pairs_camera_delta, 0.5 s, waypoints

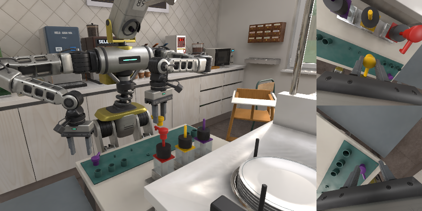R -302 179 763, 3 95 30, -100 1 6, 54. L 5 53 778, 2 95 30, -68 23 -70, 32. Base. Camera 1279, -2 -95 -30

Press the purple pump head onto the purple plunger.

R: position x=+0 y=+15 z=+5 rotation rx=-0.1 ry=+1.4 rz=+0.4 | L: position x=+83 y=-22 z=-61 rotation rx=+0.0 ry=+7.7 rz=+2.1 grip=-9 | base forward=+0 left=+0 turn_left=+0.0
